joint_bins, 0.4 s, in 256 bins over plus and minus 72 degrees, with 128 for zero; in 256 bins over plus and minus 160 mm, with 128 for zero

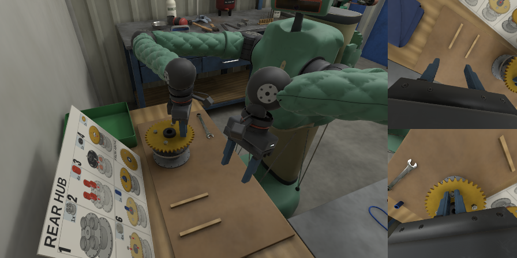R joints 98 16 -83 104 -81 97 -57, 648 141 131, 0 0 -100, 56 83 0, 12. L joints -23 114 37 126 -81 76 59, 626 396 191, 30 5 -95, 16 -99 0, 60. Torso joints 514. Camera 882 673 616, -35 -69 -63, -89 47 -1

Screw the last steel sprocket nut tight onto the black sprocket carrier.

133 128 123 128 131 123 211 0 128 128 128 128 128 128 128 139 127
